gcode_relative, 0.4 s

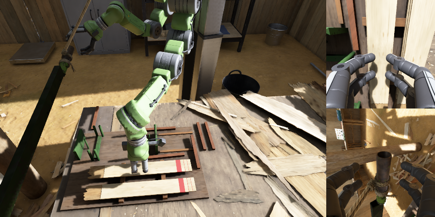R 544 -11 993, 86 2 -50, -50 -2 -86, 73, tips 18 -45 147, 18 44 146, -18 44 146, -18 -44 146. L 378 604 790, 0 0 -100, 22 97 0, 18, tips 18 17 146, 18 -17 147, -18 -17 147, -18 17 147. Base. Camera 413 994 1438, -21 -69 -69, -95 30 0

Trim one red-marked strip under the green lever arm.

T1 G91 G1 X0.0 Y0.0 Z0.0 A0.0 B0.0 C0.0 S73.1
T2 G91 G1 X-0.2 Y0.0 Z-5.3 A0.0 B0.0 C0.0 S33.5
T2 M100 (thumb) 0.0 10.5 0.6
T2 M100 (index) 0.0 -10.0 0.0
T2 M100 (middle) 0.0 -11.1 0.1
T2 M100 (ring) 0.0 10.5 0.0
